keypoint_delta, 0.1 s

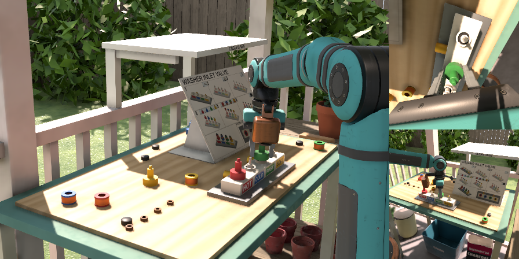R 197 434 1305, 0 100 0, 100 0 -5, 41. Base. Camera 517, 1 27 96, 100 -2 0

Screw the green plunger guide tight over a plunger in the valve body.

R500509500505499499496499500 B500500500
